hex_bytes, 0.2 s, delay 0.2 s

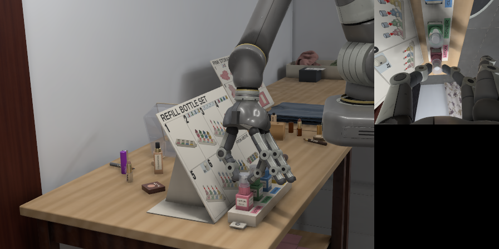R 123 426 1228, -7 97 -22, 85 -6 -53, 18, tips 0 -21 175, 30 108 170, 0 21 177, -30 108 170. Base. Camera 543, -1 24 97, 100 3 0

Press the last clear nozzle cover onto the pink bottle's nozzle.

80B7FF840800800800FA1800800800800800800800800800800800800800800800
